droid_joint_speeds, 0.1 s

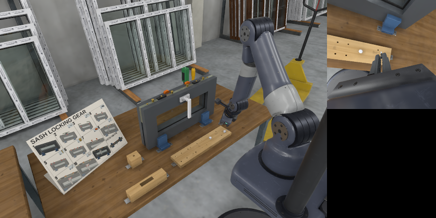R joints 19 53 117 -2 -21 -47, 456 -130 859, 49 -15 -86, 41 -83 38, 8. Torso joints 588. Base. Camera -145 659 1629, 68 -46 -57, -59 -81 -6

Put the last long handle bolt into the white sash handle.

[-0.02, 0.04, 0.22, 0.01, -0.75, -0.53, 1.00, 0.000, 0.000, 0.000, 0.00]
